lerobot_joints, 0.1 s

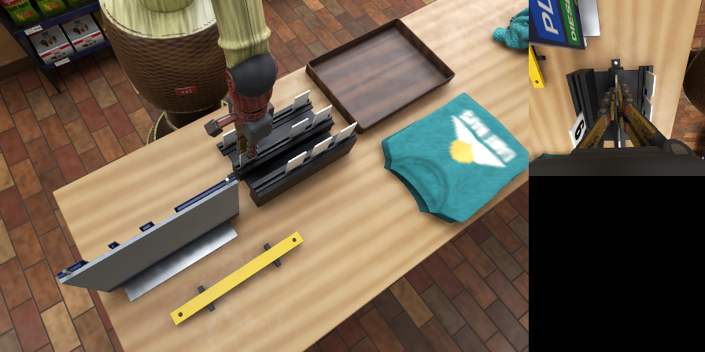R joints -16 10 35 107 0 27 -94, 472 131 907, 0 0 -100, -94 -35 0, 3. Torso joints 254. Camera 830 49 1627, -37 13 -92, 21 98 6
{"j1.pos": -16.4, "j2.pos": 10.4, "j3.pos": 34.6, "j4.pos": 107.4, "j5.pos": 0.0, "j6.pos": 27.3, "j7.pos": -94.1, "grip.pos": 2, "t1.pos": 253.6}

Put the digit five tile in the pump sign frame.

{"j1.pos": -16.3, "j2.pos": 10.1, "j3.pos": 34.4, "j4.pos": 107.6, "j5.pos": 0.0, "j6.pos": 27.6, "j7.pos": -94.2, "grip.pos": 0, "t1.pos": 253.6}
